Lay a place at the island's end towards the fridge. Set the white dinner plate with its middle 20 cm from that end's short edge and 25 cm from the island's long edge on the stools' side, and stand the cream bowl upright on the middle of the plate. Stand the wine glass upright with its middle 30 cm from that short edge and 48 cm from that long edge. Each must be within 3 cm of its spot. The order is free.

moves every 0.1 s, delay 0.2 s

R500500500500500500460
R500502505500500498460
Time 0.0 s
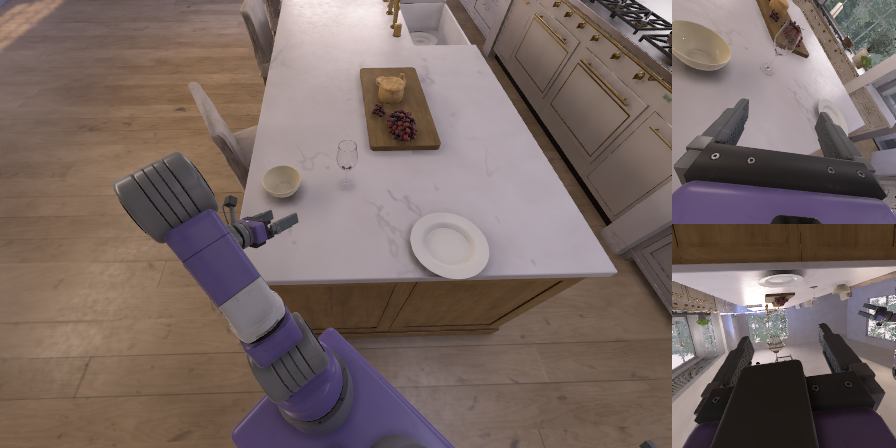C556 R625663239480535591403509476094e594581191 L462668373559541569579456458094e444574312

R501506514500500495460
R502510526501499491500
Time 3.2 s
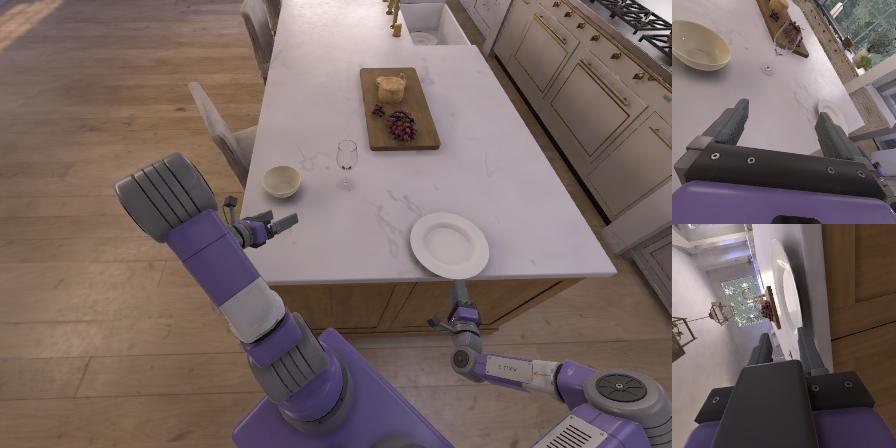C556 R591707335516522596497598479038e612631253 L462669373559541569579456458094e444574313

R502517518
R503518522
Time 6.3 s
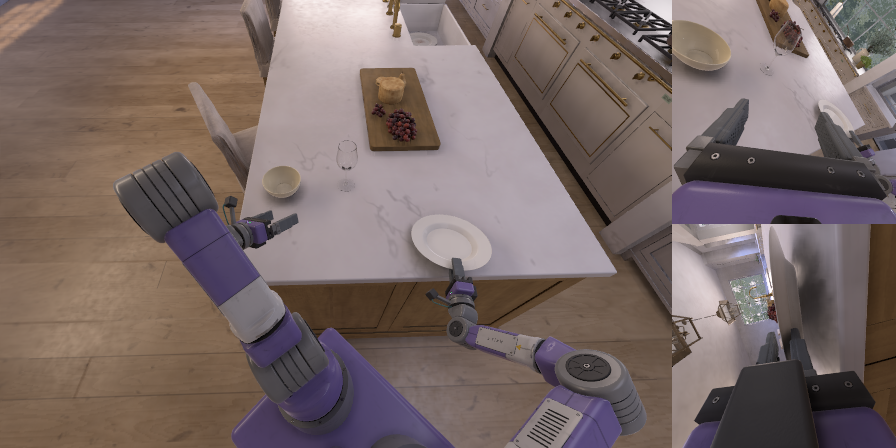C556 R594707355516516597497599485021e607637261 L462669373559541569579456458094e444574313

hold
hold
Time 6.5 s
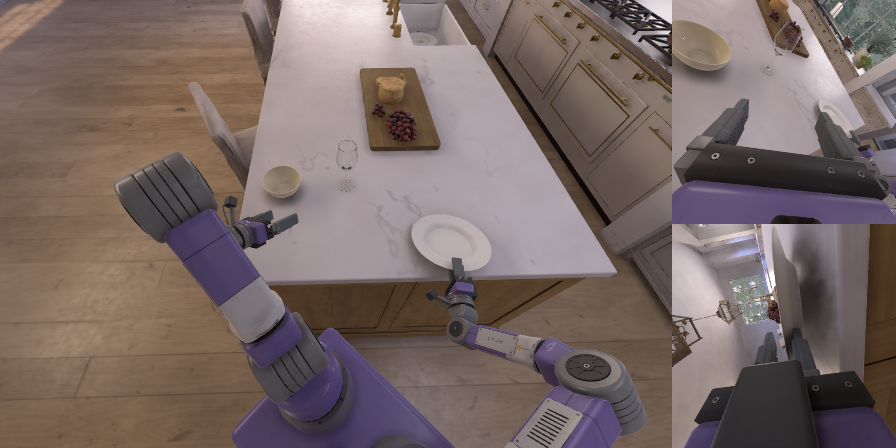C556 R594707355516515597497599485026e607637261 L462669373559541569579456458094e444574313

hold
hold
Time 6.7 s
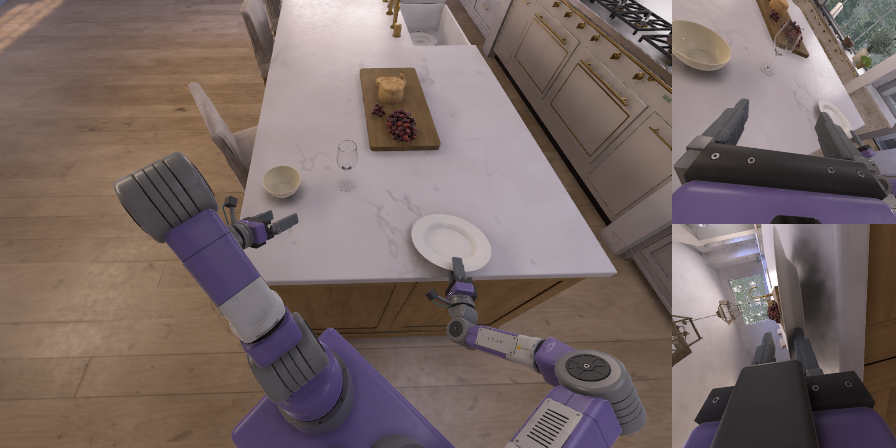C556 R594707355516515597497599485031e607637261 L462669373559541569579456458094e444574313

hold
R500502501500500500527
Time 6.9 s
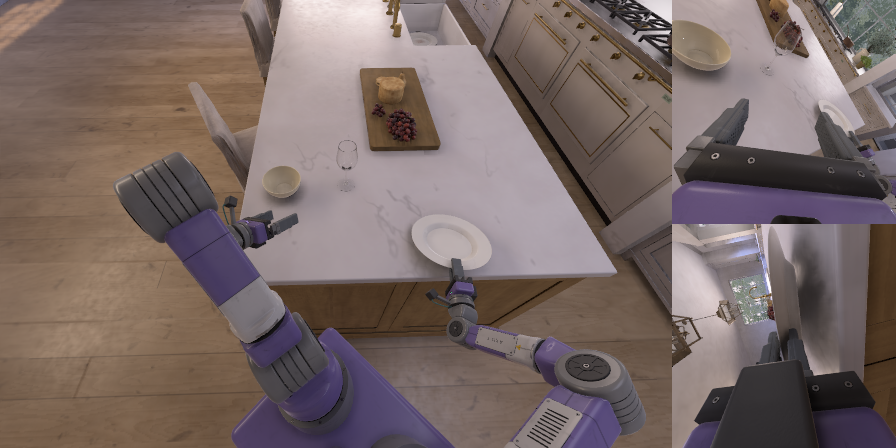C556 R594707355516516597497599485012e607637261 L462669372559541569579456458094e444574313

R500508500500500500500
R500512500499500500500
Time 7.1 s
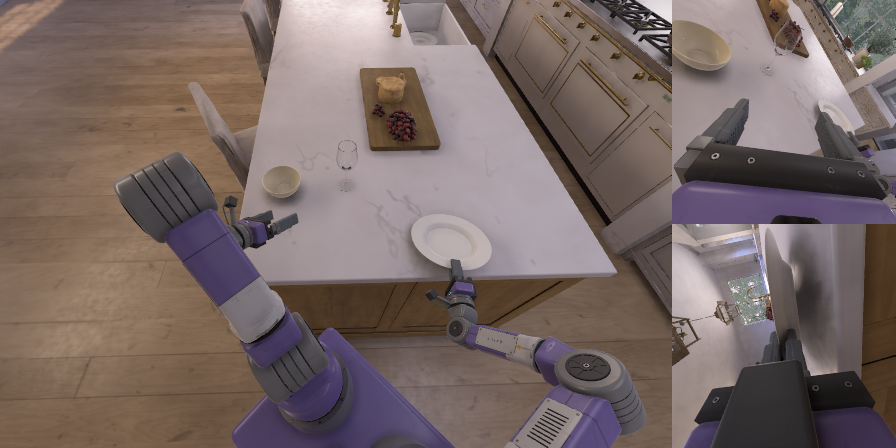C556 R594708355516517597497599483011e607637261 L462669372559541569579456458094e444574312

R500512500499500500500
R500513499499500500500
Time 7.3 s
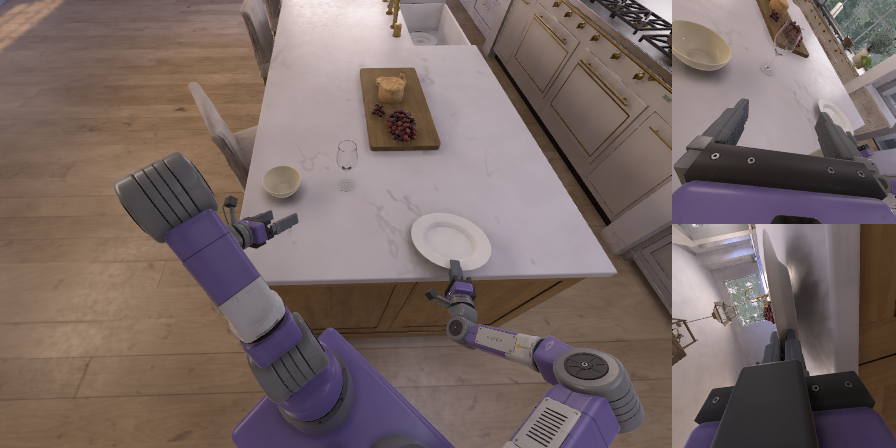C556 R594709355516519597497598482009e607637262 L462669372559541569579456458094e444574313

R500510499499500500500
R500506500
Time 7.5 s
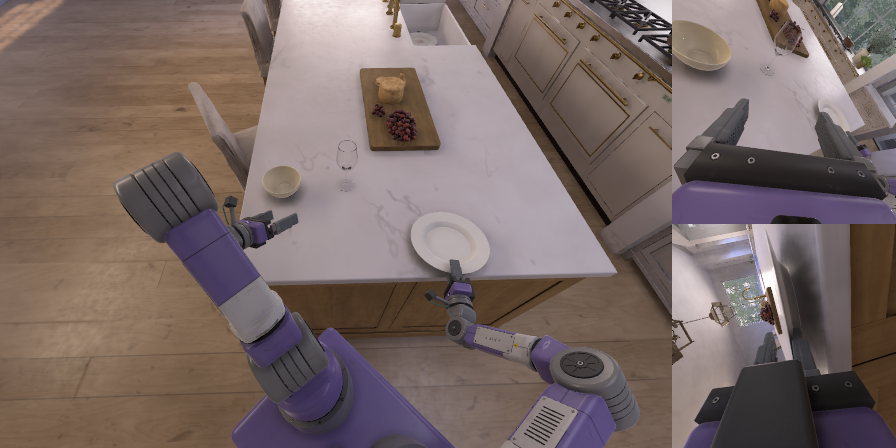C556 R594713355516521597496598480033e606639262 L462669373559541569579456458094e444574313

hold
hold
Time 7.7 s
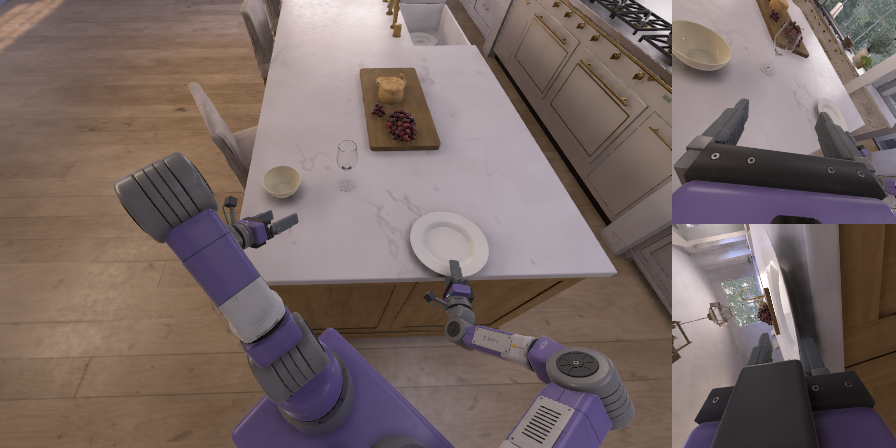C556 R594715355516521596496598479039e606640263 L462669373559541569579456458094e444574313

hold
hold
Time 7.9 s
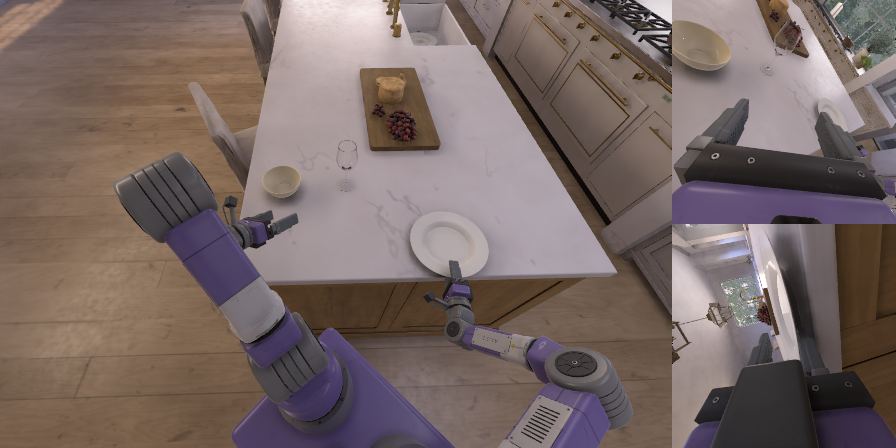C556 R594715355516521596496598479039e606641263 L462669373559541569579456458094e444574313

R500500503
R500500505500500500461
R500500504
hold
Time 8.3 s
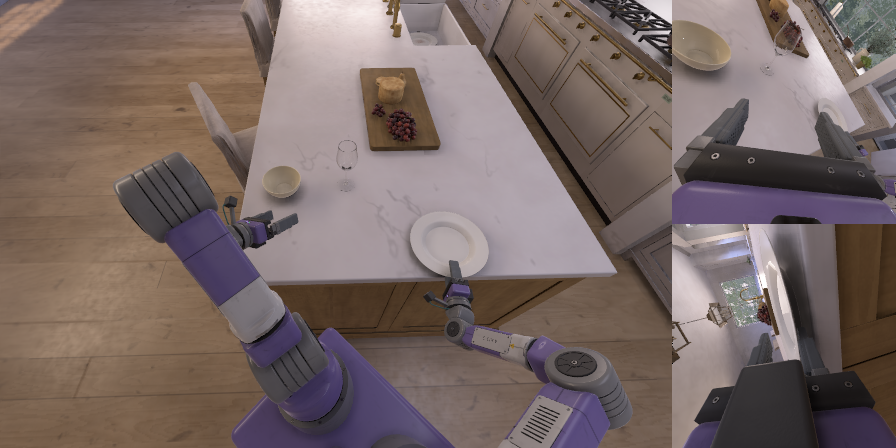C556 R594716356516522596496598479039e606641263 L462669373559541569579456458094e444574313

hold
hold
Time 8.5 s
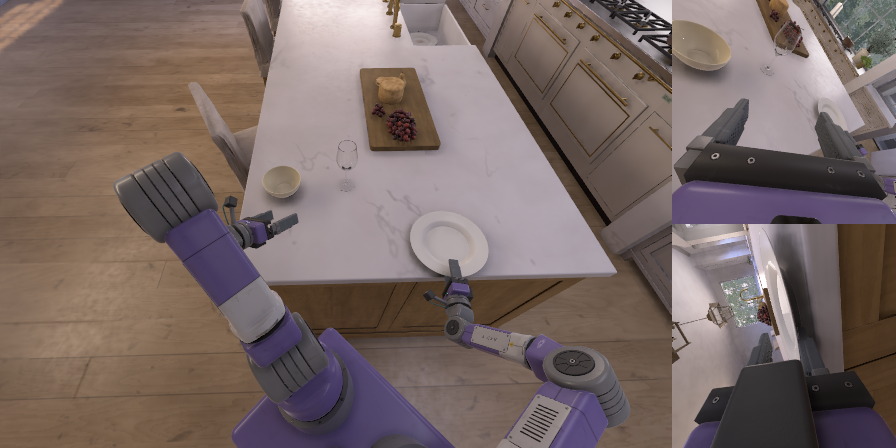C556 R594716356516522596496598479039e606641263 L462669373559541569579456458094e444574313

hold
hold
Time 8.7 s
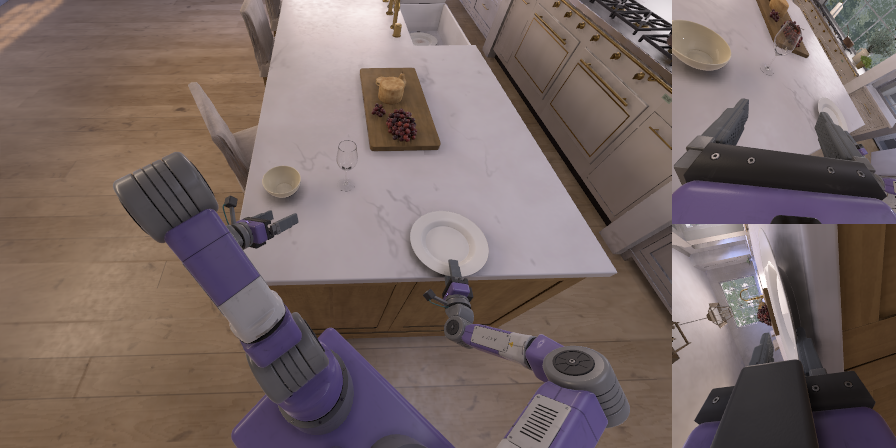C556 R594716356516522596496598479028e606641263 L462669373559541569579456458094e444574313

hold
R500496500
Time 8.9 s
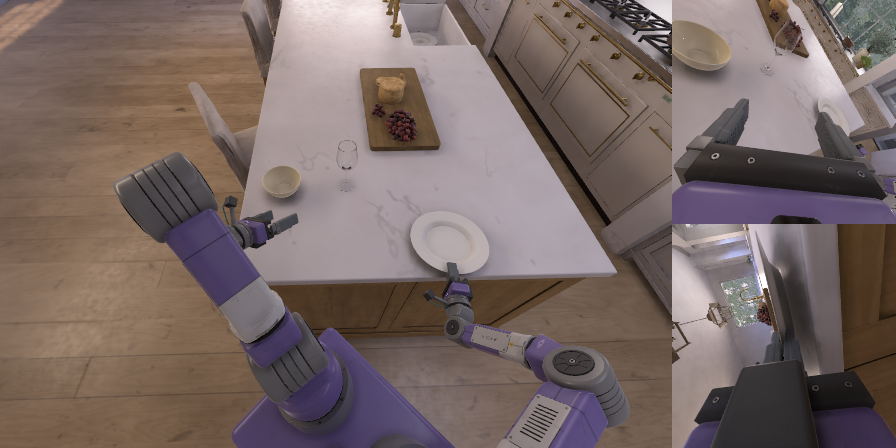C556 R594716356516522596496598478005e606641263 L462669373559541569579456458094e444574313

R500488500503500499500
R500479501506500499500
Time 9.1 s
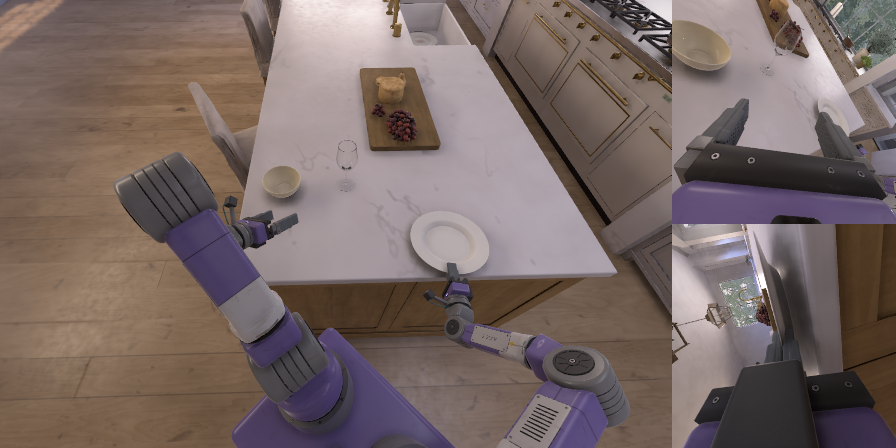C556 R594716356516522596496597478005e606641263 L462669372559541569579456458094e444574312

R500476501507500499500
R500480500506500499500
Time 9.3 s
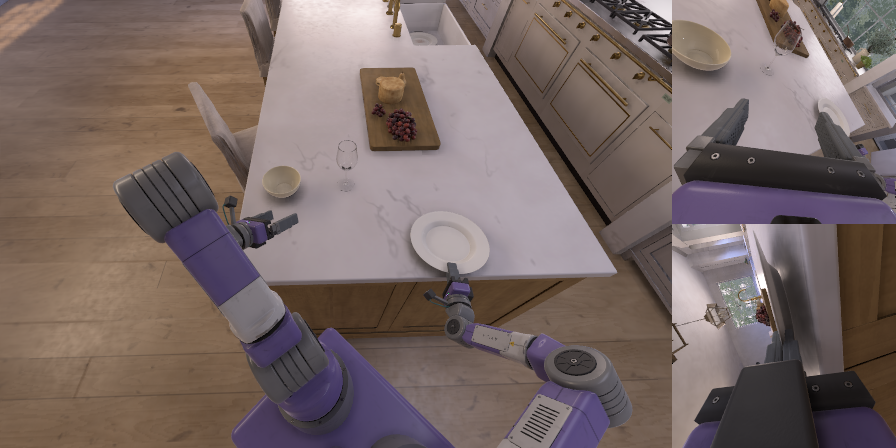C556 R594716356516523596496597477005e606639263 L462669372559541569579456458094e444574313

R500488500505500499500
hold
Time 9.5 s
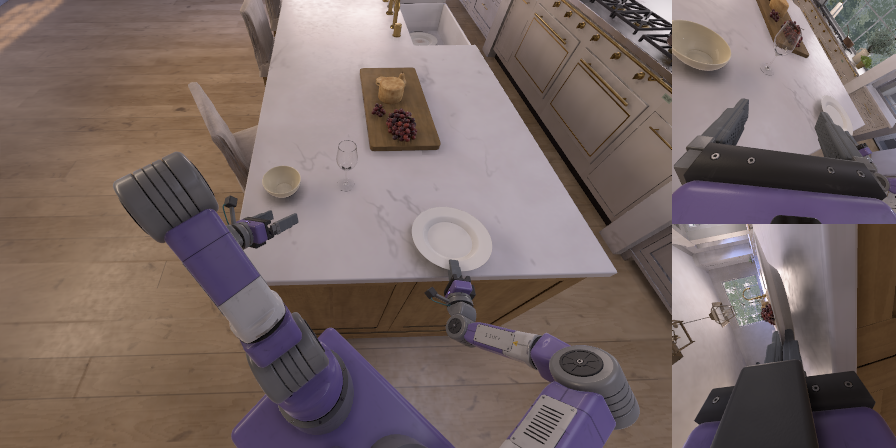C556 R594710356516520597497598481005e606637263 L462669372559541569579456458094e444574312

hold
R500498500503500499500
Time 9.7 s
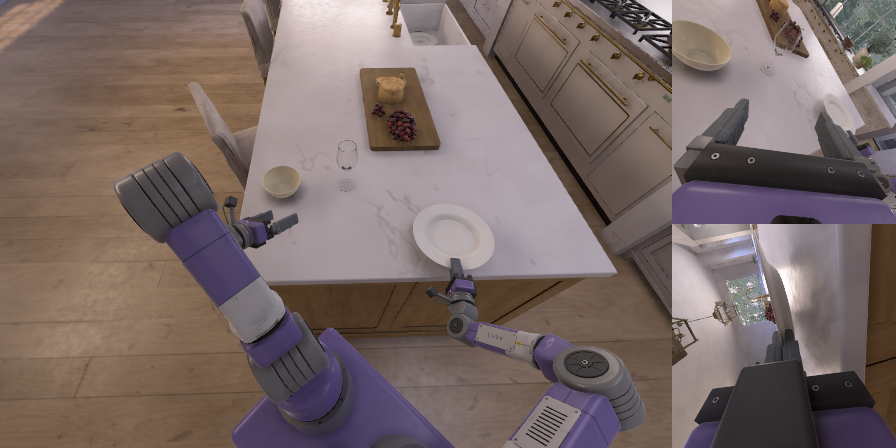C556 R594707357516518597497598482005e606635262 L462669373559541569579456458094e444574313

R498497500504499499500
R490497502504498499500
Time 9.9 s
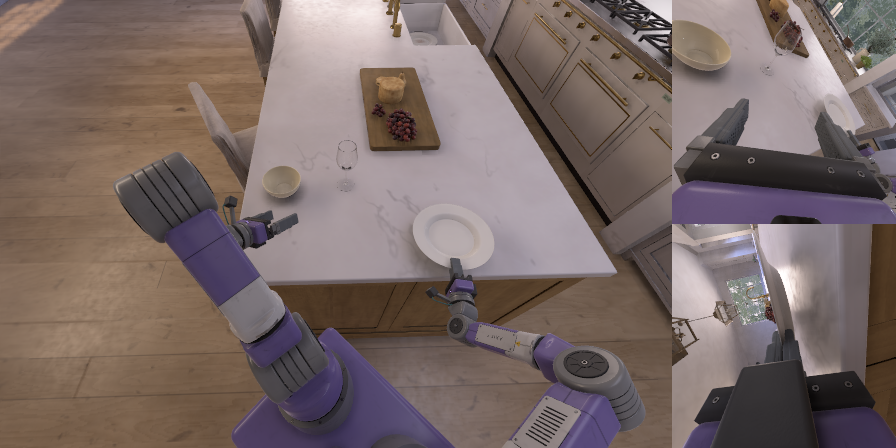C556 R594707356516518597497598482005e606635262 L462669372559541569579456458094e444574312

R480498504504496500500e498505503
R464498507503492500500e494505508
